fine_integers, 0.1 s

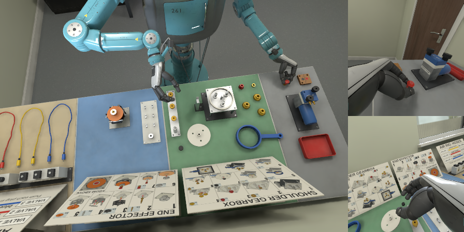R 537 -100 1041, 53 62 -57, 76 -65 0, 32, tips 15 23 124, 24 70 125, 6 70 125. L 450 477 848, 82 -8 -57, -10 -100 0, 4, tips 15 -32 125, 16 -58 126, 6 -44 74. Base. Camera 873 -107 1734, -33 -1 -94, 11 99 -5
53704,-10048,104058,-22617,-10405,-11790,3162,1473,2325,12433,2406,6991,12501,633,6983,12527,44992,47690,84792,27442,-1302,14297,351,1506,-3240,12477,1576,-5819,12617,645,-4363,7383,0,0,0

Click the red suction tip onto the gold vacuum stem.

53699,-10051,104065,-22616,-10405,-11791,3130,1431,2298,12441,2408,6985,12503,631,6928,12532,44997,47677,86201,27440,-1312,14300,0,1708,-4902,11875,1893,-4141,11960,645,-4362,7134,3,-18,0
